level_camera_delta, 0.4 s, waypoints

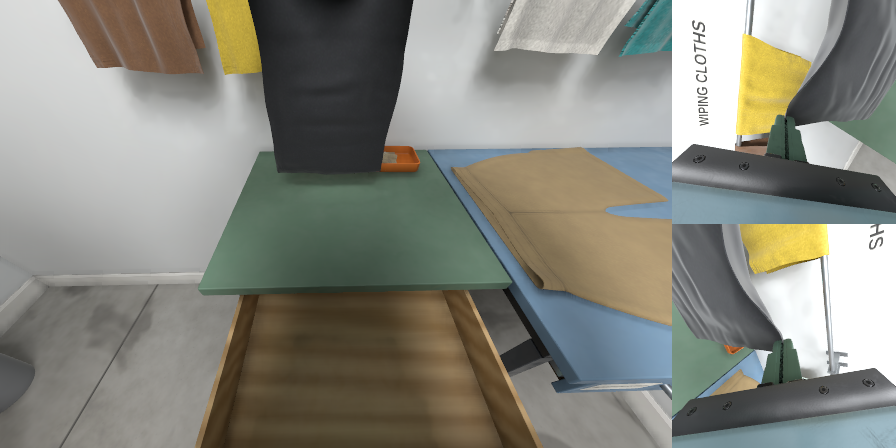R 96 -47 447, -1 50 86, -1 -86 50, 2. L -115 -51 442, 1 49 87, 0 87 -49, 2. Base. Head 0 45. Camera 1153, 0 71 71, 100 0 0

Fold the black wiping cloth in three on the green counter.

R500500500500500500501 L500500500500500500499 E500499
